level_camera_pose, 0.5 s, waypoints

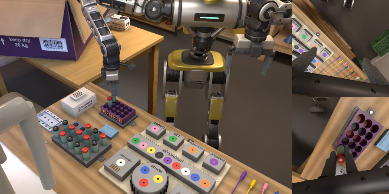R -133 696 932, 1 100 1, 10 1 -99, 20. L 334 475 750, 0 100 0, 100 0 -7, 110. Base. Camera 797, 0 62 79, 100 -1 0
R467674483501600501510501401020 L584619438500600500600500493110 B500500500

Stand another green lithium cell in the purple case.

R467681483501600501510501401014
